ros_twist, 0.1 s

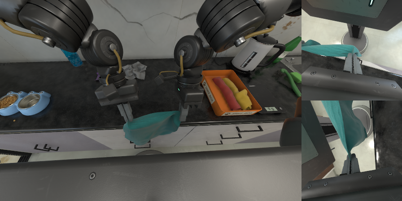R 266 -123 193, -44 0 -90, 90 -1 -44, 2. L 267 63 207, -44 -17 -88, -4 99 -17, 2. Base. Head -3 56. Camera 121 -4 522, 56 -3 -83, -5 -100 0

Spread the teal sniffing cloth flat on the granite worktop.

right_twist: {linear: {x: 0.011, y: -0.002, z: -0.112}, angular: {x: 0.00, y: 0.00, z: 0.00}}
right_gripper: {position: 0.000}
left_twist: {linear: {x: 0.018, y: 0.002, z: -0.115}, angular: {x: 0.00, y: 0.00, z: 0.00}}
left_gripper: {position: 0.000}
cmd_vel: {linear: {x: 0.000, y: 0.000}, angular: {z: 0.00}}
head: {pan: 0.00, tilt: 0.00}
